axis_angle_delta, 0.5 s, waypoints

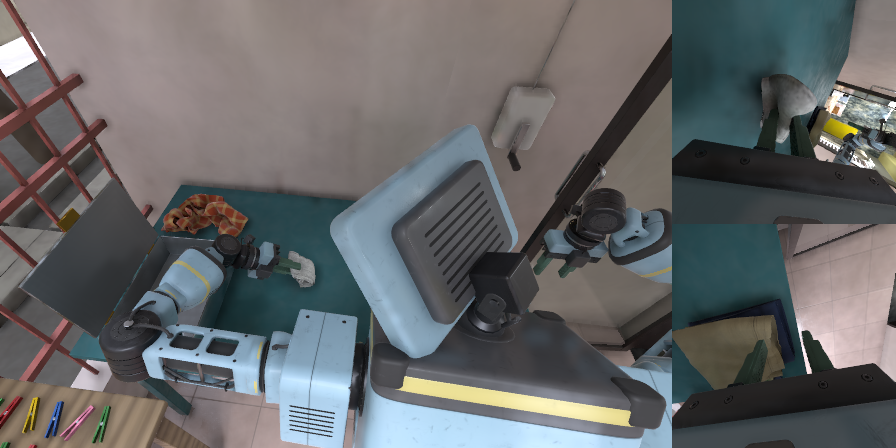R 428 -263 903, 0 0 -100, 2 -100 0, 49. L 428 388 767, 24 -80 -54, 16 -52 84, 17. Base. Camera -107 202 1569, 67 8 -74, 14 -99 2

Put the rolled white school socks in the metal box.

right position: 0.0 0.0 0.0
left position: -0.1 0.2 -0.1; gripper: 2.4
base: 0.0 0.0 0.0
